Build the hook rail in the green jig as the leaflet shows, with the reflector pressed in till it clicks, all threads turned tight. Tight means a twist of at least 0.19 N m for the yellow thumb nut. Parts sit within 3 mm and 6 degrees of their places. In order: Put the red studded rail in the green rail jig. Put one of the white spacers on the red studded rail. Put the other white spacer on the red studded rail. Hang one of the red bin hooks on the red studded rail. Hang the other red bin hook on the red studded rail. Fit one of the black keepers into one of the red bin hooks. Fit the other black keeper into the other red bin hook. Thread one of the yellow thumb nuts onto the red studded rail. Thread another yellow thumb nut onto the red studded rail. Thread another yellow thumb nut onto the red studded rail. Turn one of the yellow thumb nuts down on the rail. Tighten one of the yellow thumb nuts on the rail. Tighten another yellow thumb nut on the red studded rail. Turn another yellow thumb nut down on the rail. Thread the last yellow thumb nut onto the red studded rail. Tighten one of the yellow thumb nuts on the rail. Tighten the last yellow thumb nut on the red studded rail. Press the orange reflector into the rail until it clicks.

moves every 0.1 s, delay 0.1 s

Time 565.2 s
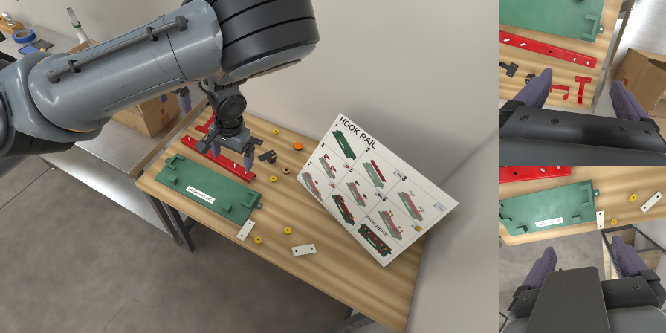C554 R490657372500600500586500449094e505534322 L440664438500600500414500551094e360638411

hold
R500497500 L500497500
R500490500e500490499 L500490500e500491500
R500482500e500482500 L500482500e500482500
R500478500e500478500 L501478500e500478500
R500480500e500480501 L500480500e500479500
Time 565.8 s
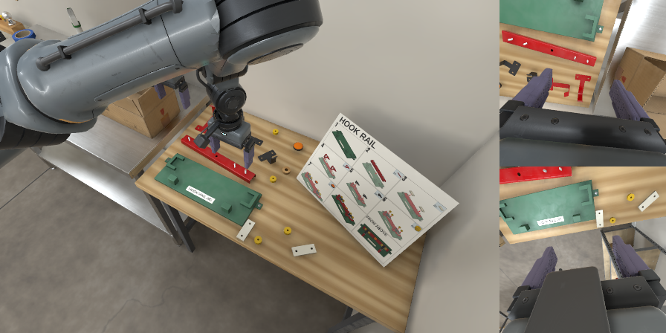C554 R490650372500600500586500449094e505527321 L440657438500600500414500551094e360632411

R500485500e501483502 L500485500e499482499
R500493500 L500493500
hold
hold
hold
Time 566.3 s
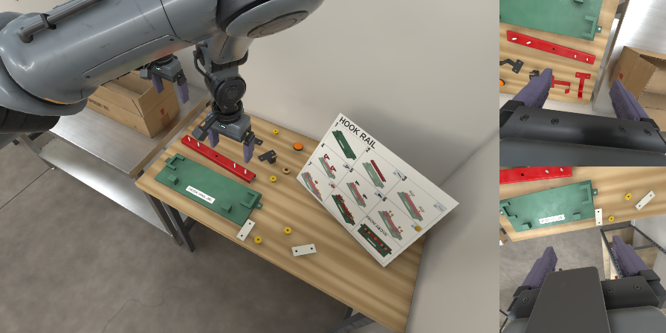C554 R490646372500600500586500449094e505523322 L440653438500600500414500551094e360627411

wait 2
R501500500
R502501500501500500500
R504502501502499500500
R506503501503498499500
R508504501504498498500
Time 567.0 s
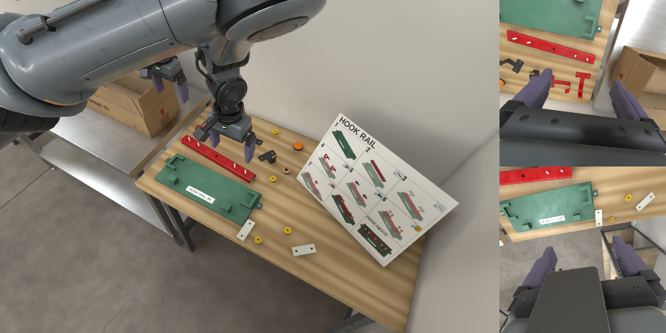C554 R491646372500600501586501449094e505524321 L440653438500600500414500551094e360627411

R510506501505498498500e504513482
R511508500505497498500e504515480
R512509499505496497500e503516479
R514510499506496497500e502519476
R515512498506496496500e502522473
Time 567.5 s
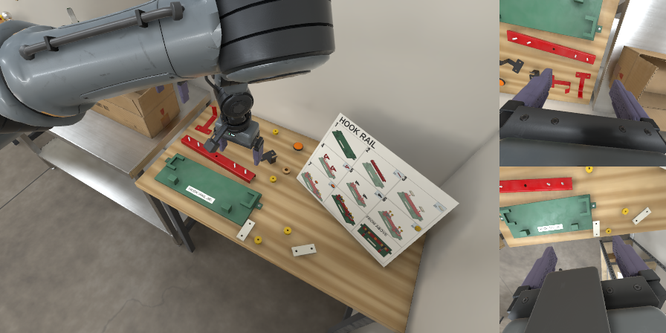C554 R497650372504599510589501454094e507530311 L440653438500600500414500551094e360627411

R515514497506496495500e500525472
R513517495506495494500e498528471
R512520494506495494500e497532472
R510522493504495493500e495535472
R508524492503495493500e491538473
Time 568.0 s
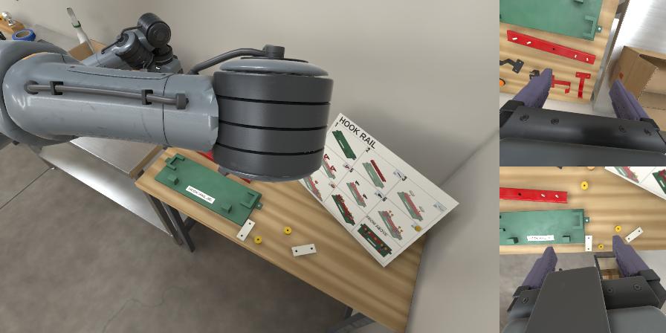C554 R505659370511597522593498463094e506545296 L440653438500600500414500551094e360627411

R504527492502494493500e489541473
R500529492501494492500e487543475
R494532491499494493500e485544479
R489533492498493494500e481546482
R484534494497492494500e477549486
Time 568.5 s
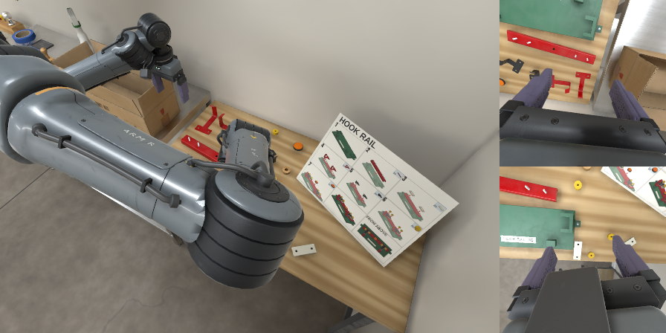C554 R506675365522594526595486473094e500569282 L440653438500600500414500551094e360627411

R477536495495492495500e475550489
R470535499494491496500e473549494
R465534501493490497500e470548497
R460532504493489498500e468546501
R454529507492488499500e467545505
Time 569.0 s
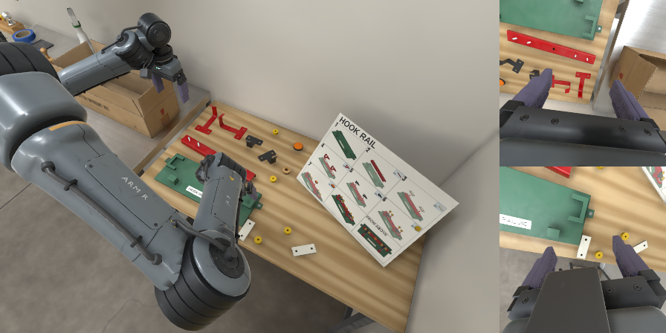C554 R492694364525595521597476492094e485596278 L440653438500600500414500551094e360627411

R450525511492487500500e466543509
R447522514492485501500e465539513
R445518516492484502500e464536516
R444513519493484503500e465533519
R443509521493484503500e465530520
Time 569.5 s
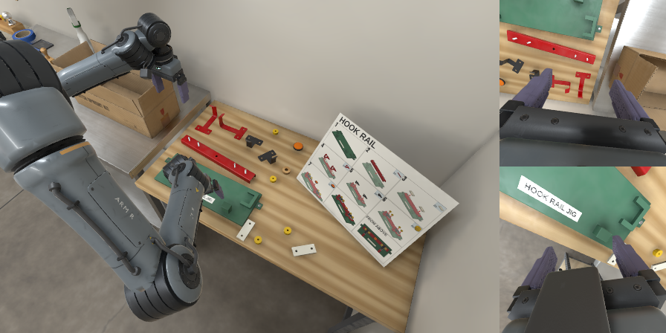C554 R463708371520597512595478522094e466619284 L440653438500600500414500551094e360627411

R444504522494484503500e465526522 L500500500
R445500521494484504500e467522522
R448496521495484504500e469519523
R451494521496484504500e471516522
R454492520496484504500e472513521
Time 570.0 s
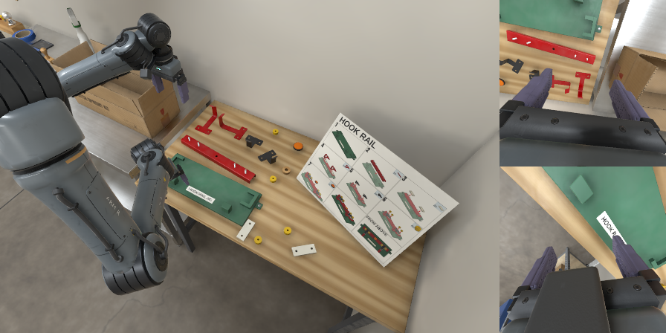C554 R433709383510599505584489552094e447633296 L440653438500600500414500551094e360627411

R458490518497486503500e474510520
R463489516498487503500e478508518
R467489514498488503500e480506516
R472489512498490502500
R477490510499492502500
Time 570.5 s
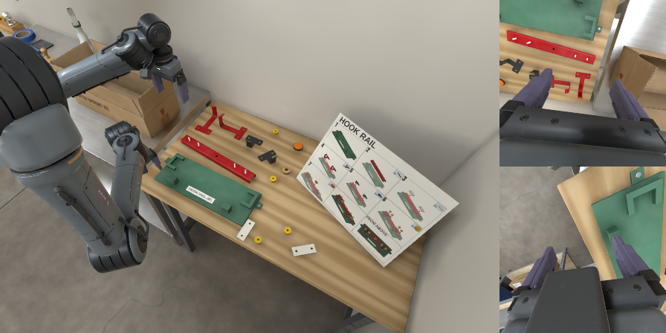C554 R410704393503600501567497574094e434638307 L440653438500600500414500551094e360627411

R483492508499493502500
R488495505499495501500
R492497504500497501500
hold
R499499500
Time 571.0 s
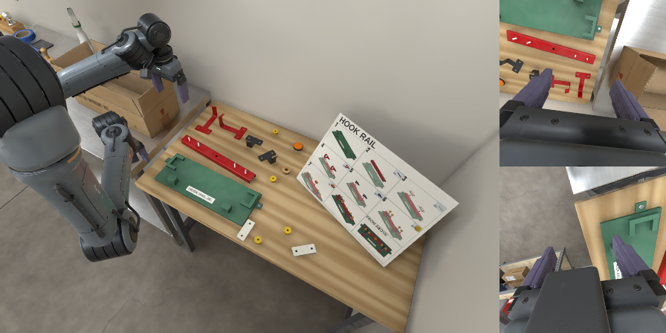C554 R401700397500600500558500581094e428639312 L440653438500600500414500551094e360627411

hold
hold
hold
B503498500
B510492500
B518485500
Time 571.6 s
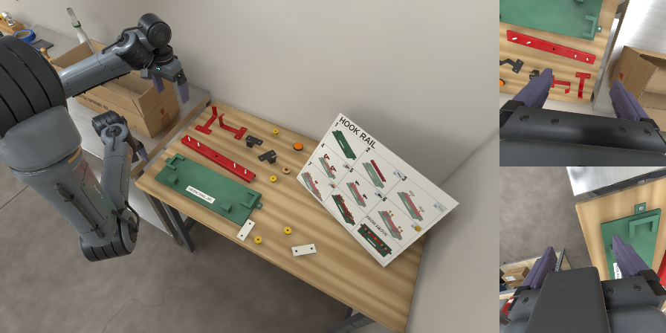C554 R402700398500600500558500581094e428639312 L441653439500600500414500551094e360627411

B527478500
B534472500
B540467500
B545464501
B548461501
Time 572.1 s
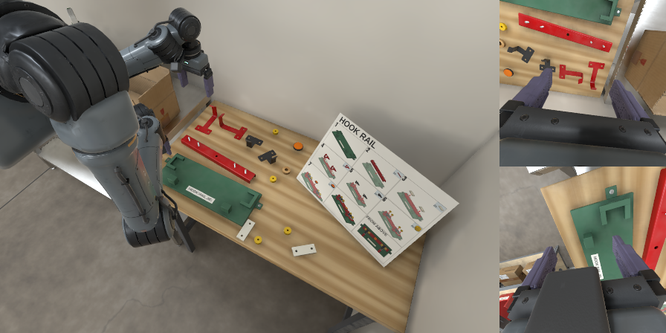C554 R424700405500600500558500581094e448639319 L463653446500600500414500551094e379627418

B549460500
B549460500
B548461500
B545464500
B540468500
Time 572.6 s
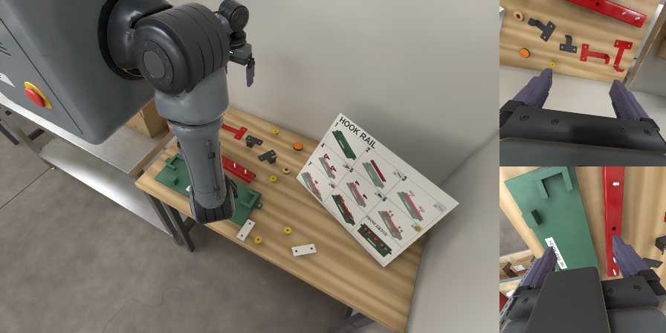C554 R457700418500600500558500581094e481639332 L496653459500600500414500551094e412627430

B534472501
B527477501
B519484500
B511491500
hold
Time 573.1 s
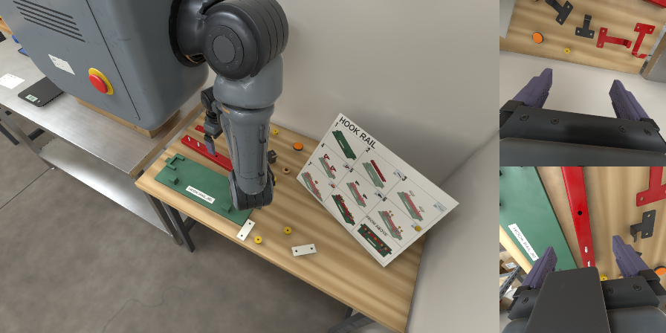C554 R476700425500600500558500581094e502639340 L515653466500600500414500551094e434627438

hold
R499500499500500500462 L491508501500500500460 B500500500
L483517504500500500460
L473526507500500500460
R499502501 L465533509
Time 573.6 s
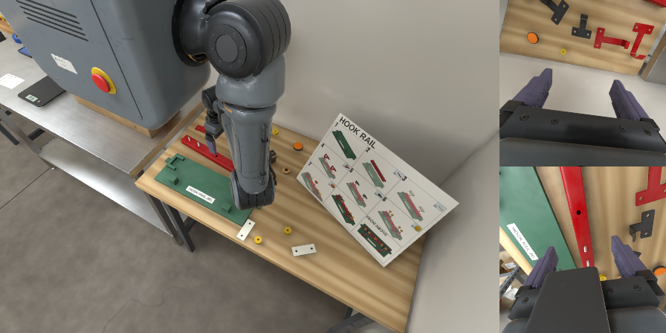C554 R477700425500600500558500582083e503639340 L510658467500600500414500551094e431629437

R495510503 L462536509
R491519505 L463535509500501500460
R488526507500501500500 L465533509500507500471
R486530507 L468530508500512500500
R487531507500501500500 L474525506500515500500
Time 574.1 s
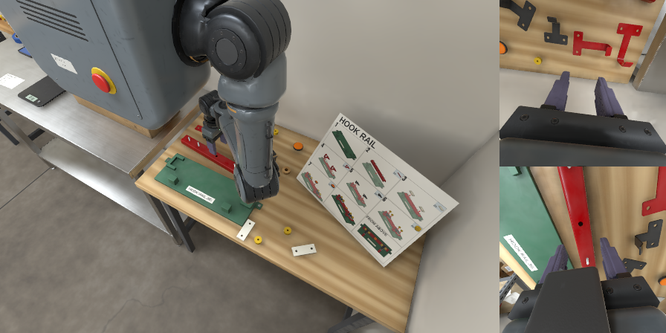C554 R472709428500600500559500581056e506640345 L490677473500600500418500557042e414637431

R490531505 L481519505501518500500
R495530503 L485515504501519500500
R499527501 L486513503500518500500
R500520500 L488511503500518500500
R500513500 L489510503500518500500
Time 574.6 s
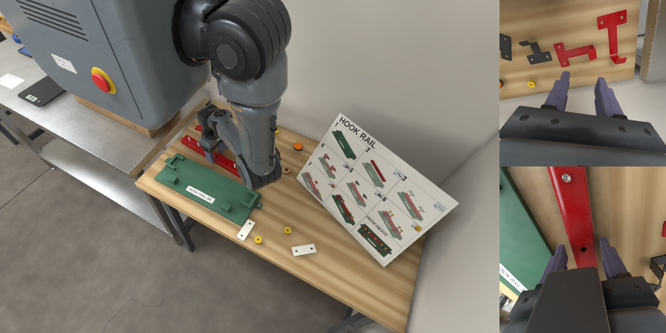C554 R469726429500600500559500581056e508640354 L480687475500600500442500581042e406639424

R500506500 L490510502500518500500
L491509502500518500500
L490509502500518500500
L490509503500518500500
L490509503500518500500
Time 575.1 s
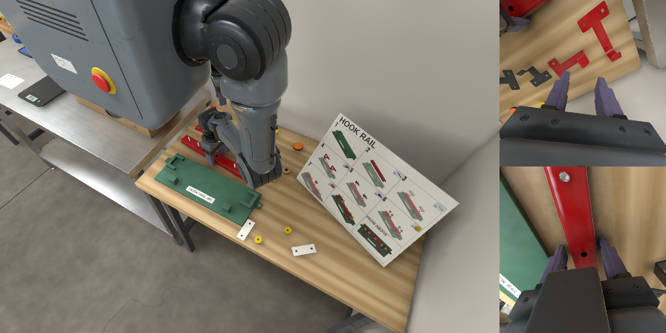C554 R469728429500600500559500581056e508640356 L474692477500600500474500597042e404640420

L490510502500518500500
L490510502500518500500
L490509503500518500500
L490509503500518500500
L491509502500518500500
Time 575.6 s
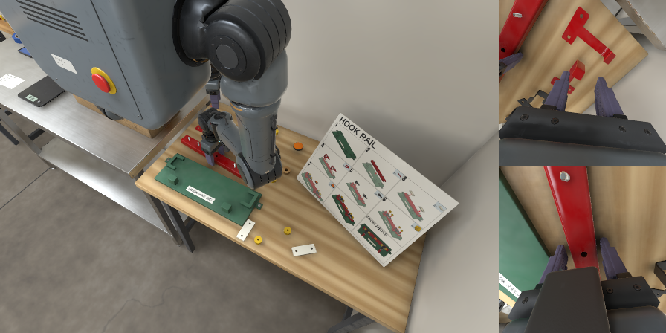C554 R469728429500600500559500581056e508640356 L469698478500600500509500600042e402640418

L490509502500518500500
L490509502501518500500
L491509502501516500500
L493508502500514500500
L495505502500510500500
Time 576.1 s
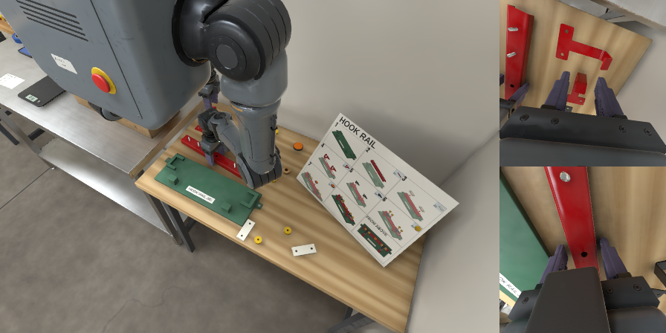C554 R469728429500600500559500581056e508640356 L463703479500600500541500591042e399640418

L497502501500505500500
L499501500500502500500
hold
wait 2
R500500500500500500460
R500500500500500500460
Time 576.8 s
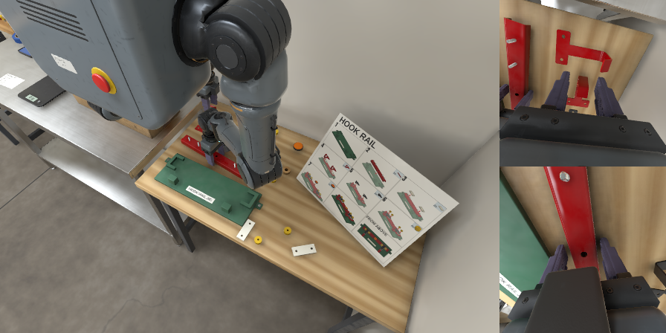C554 R469728429500600500559500581056e508640356 L463704480500600500548500588042e398640418

R500500500500500500460
R500500500500500500460
R500500500500500500460
hold
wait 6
R500496499
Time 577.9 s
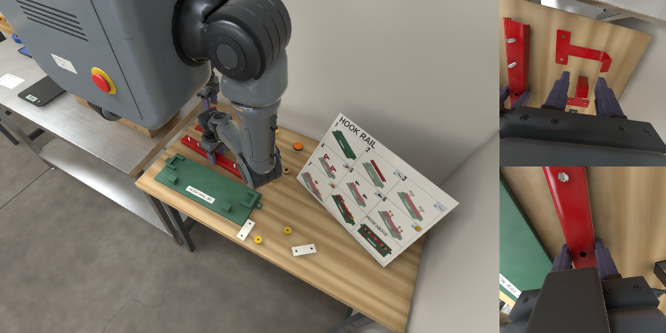C554 R469728429500600500559500581040e508640356 L463704480500600500548500588042e398640418

R500489499
R498481492
R496476480500498500500
R495474466500496500500
R495475458500496500500
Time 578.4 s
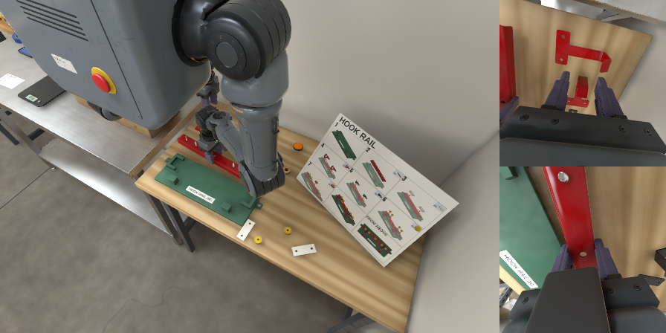C554 R468720423500600500557500582040e509640349 L462704480500600500548500588042e398640418

R495480457500496500500 L500500500
R495485460500496500500
R495491470500497500500
R497499482499498500500
R499502493
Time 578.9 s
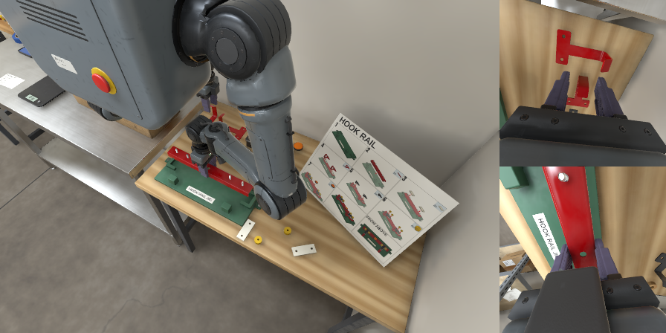C554 R465712402500600500552500586040e519637334 L462704480500600500548500588042e398640418

hold
R500499500
hold
hold
R499503502498500502500
R499509502495499504500
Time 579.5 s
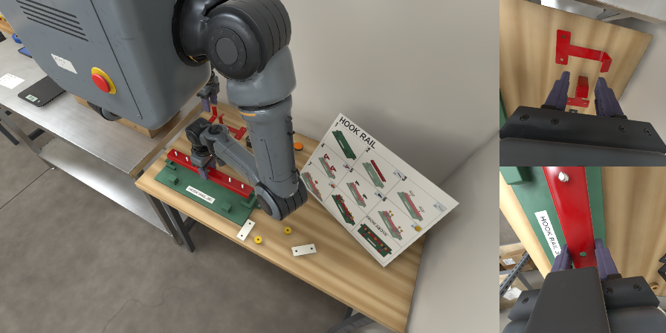C554 R465713401500600499551501586040e519636333 L462704480500600500548500588042e398640418

R499513500494500505500
R500513500495501505500
R501511500497500503500
R501507500
R501503500
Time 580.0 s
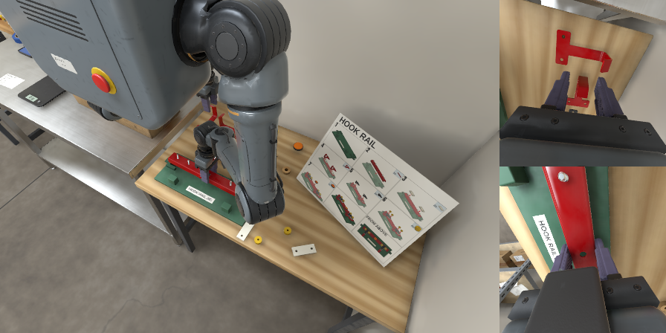C554 R464721402492599491550512586040e507637331 L462704480500600500548500588042e398640418

R501500500
R501498500
R502498499
R501499499
R500500500499500499500
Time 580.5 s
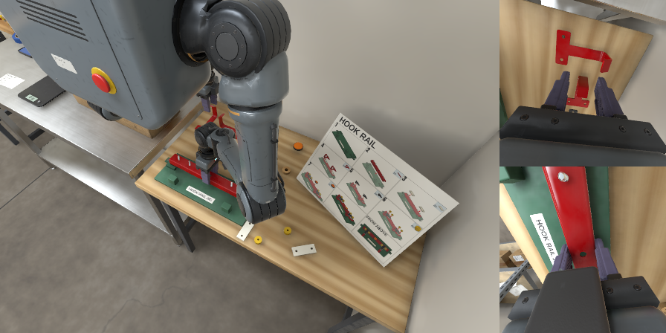C554 R465721401492599491550512586040e508637331 L462704480500600500548500588042e398640418

R500500500
R500500500499501499500
R501500501
hold
R501498502
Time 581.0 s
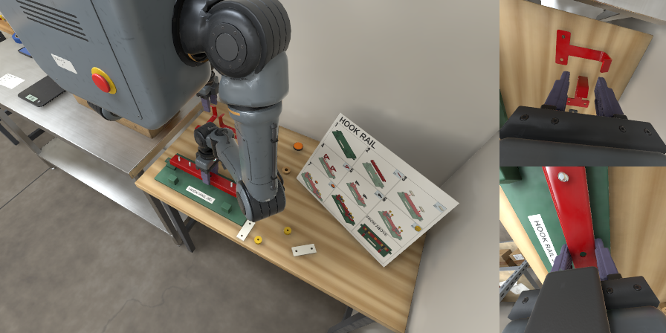C554 R465723402493599490551512585040e508638333 L462704480500600500548500588042e398640418

hold
R500498502502500498500
R500499501504500497500
R501499501505500498500
R501499501505500498500
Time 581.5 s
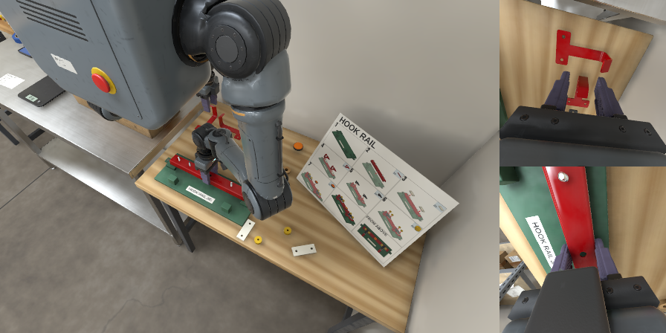C554 R465723402496600493551508586040e512638334 L462704480500600500548500588042e398640418

R500500501505500497500
R499501500504500497500
R500502500502500499500
R500501500
R500501499
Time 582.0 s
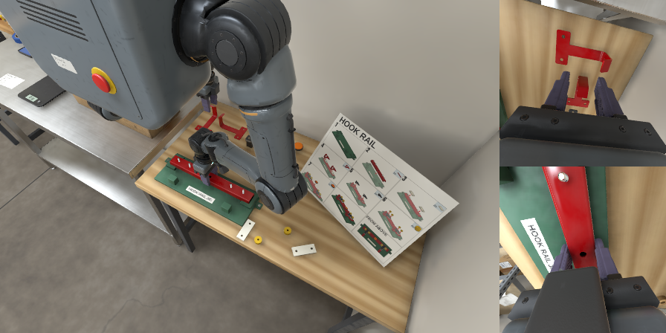C554 R465724402500600500551500586040e520637338 L462704480500600500548500588042e398640418

R500501500
R500500500
hold
R500500500
hold
hold
R500498500
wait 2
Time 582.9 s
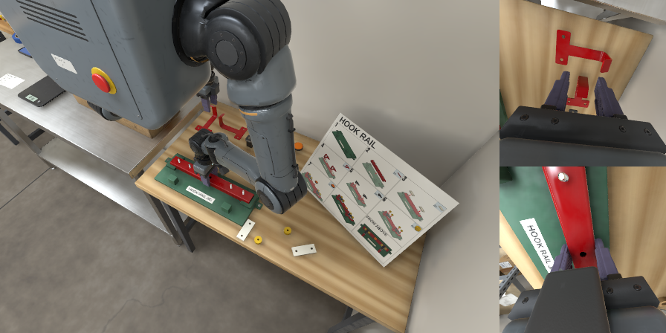C554 R465725402500600500551500586040e520637338 L462704480500600500548500588042e398640418

hold
R500500501500500500540
R500500501500500500540
R500500500500500500540
R500500500500500500540
R500500500500500500540
R500500500500500500530
hold
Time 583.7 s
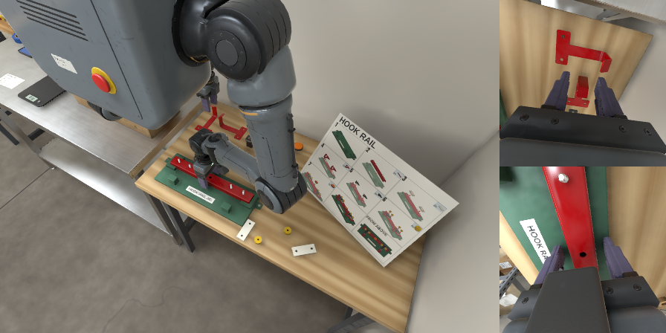C554 R465725402500600500551500586074e520637338 L462704480500600500548500588042e398640418

hold
hold
hold
hold
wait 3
R500497500
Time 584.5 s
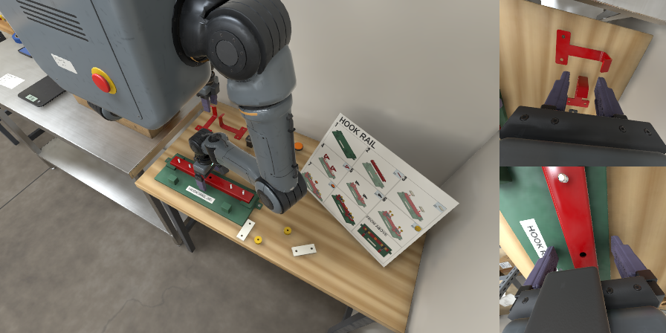C554 R465725402500600500551500586090e520637338 L462704480500600500548500588042e398640418

R500489499
R503481495
R510475486
R517475474
R524482465
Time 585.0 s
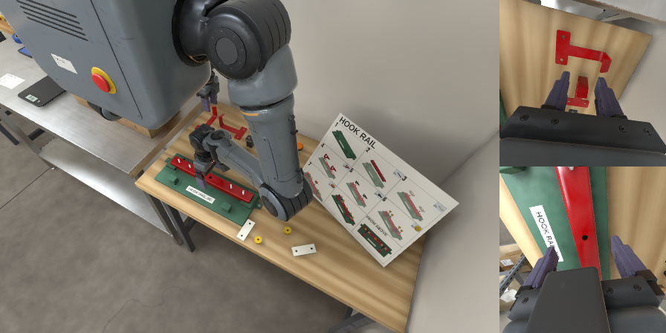C554 R468716397500600500551500586090e522636332 L462704480500600500548500588042e398640418

R528490460500501500500
R529496457
R529499456500501500500
R529500458
R528501458
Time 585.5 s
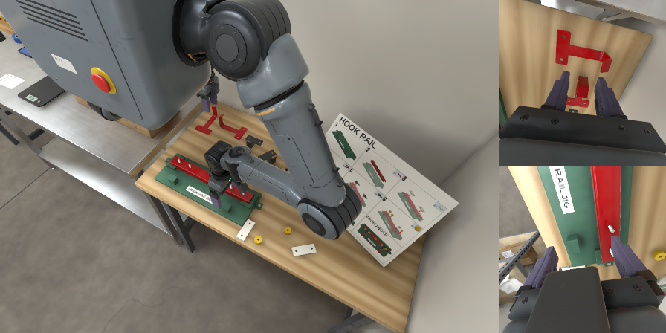C554 R483711374500600500553500585090e540623317 L462704480500600500548500588042e398640418

R528503458499501500500
R526507461
R522512467
R517514476
R509512486
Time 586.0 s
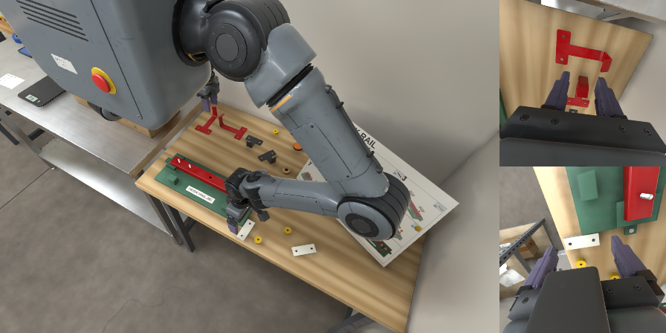C554 R496715353500600500553501585090e554607310 L463704480500600500548500588042e398640418

R503509495
R500505499500501500500
hold
hold
hold
R500507501
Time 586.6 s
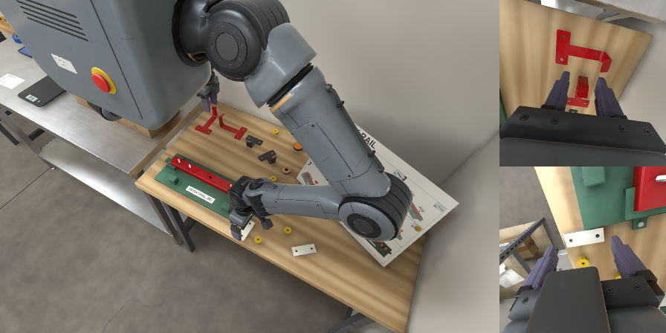C554 R498719351500600500554501584090e555607309 L462704480500600500548500588042e398640418

R501514502
R501518502
R500519501
R500514500501500499500
R500508500
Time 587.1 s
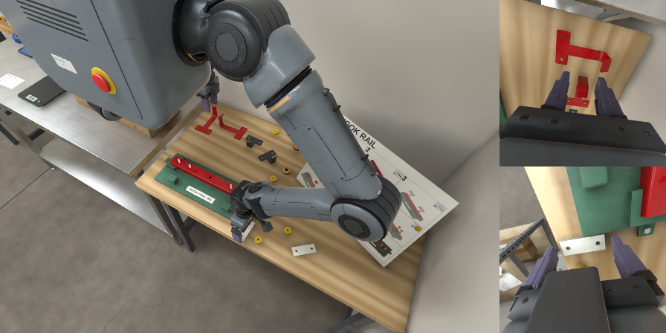C554 R498726352500600500554501584090e552611311 L462704480500600500548500588042e398640418

R500504499500500500500
hold
hold
R500500500500500500460
R500500500500500500460
R500500500500500500460
